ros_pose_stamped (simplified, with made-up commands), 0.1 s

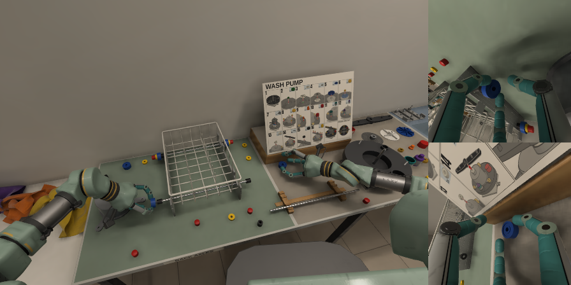R 601 -158 901, 64 65 -41, -28 -29 -91, 53, tips 0 -35 147, 30 17 147, -30 17 147. L 432 412 907, 19 -44 -88, -9 88 -46, 34, tips 0 25 147, 22 -13 147, -22 -13 147. Base. Camera 42 176 1571, 72 -3 -69, -6 -100 -2
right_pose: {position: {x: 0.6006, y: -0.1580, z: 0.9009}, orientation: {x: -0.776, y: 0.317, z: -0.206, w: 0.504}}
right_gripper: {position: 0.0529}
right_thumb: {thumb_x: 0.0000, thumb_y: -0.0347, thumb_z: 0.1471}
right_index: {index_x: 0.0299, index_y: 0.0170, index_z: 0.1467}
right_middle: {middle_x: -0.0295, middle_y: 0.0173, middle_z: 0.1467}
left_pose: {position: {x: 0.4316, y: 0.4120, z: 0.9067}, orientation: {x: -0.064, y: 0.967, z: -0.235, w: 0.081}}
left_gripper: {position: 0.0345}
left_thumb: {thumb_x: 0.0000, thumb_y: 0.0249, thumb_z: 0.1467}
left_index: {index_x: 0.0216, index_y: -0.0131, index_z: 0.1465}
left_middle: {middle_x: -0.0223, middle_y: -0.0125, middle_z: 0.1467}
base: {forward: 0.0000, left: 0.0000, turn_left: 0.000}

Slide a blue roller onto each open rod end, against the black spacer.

right_pose: {position: {x: 0.6040, y: -0.1499, z: 0.8895}, orientation: {x: -0.776, y: 0.317, z: -0.206, w: 0.505}}
right_thumb: {thumb_x: 0.0000, thumb_y: -0.0348, thumb_z: 0.1471}
right_index: {index_x: 0.0300, index_y: 0.0170, index_z: 0.1467}
right_middle: {middle_x: -0.0295, middle_y: 0.0174, middle_z: 0.1467}
left_pose: {position: {x: 0.4318, y: 0.4118, z: 0.9072}, orientation: {x: -0.064, y: 0.967, z: -0.235, w: 0.081}}
left_gripper: {position: 0.0196}
left_thumb: {thumb_x: 0.0000, thumb_y: 0.0249, thumb_z: 0.1463}
left_index: {index_x: 0.0128, index_y: -0.0123, index_z: 0.1436}
left_middle: {middle_x: -0.0141, middle_y: -0.0120, middle_z: 0.1444}
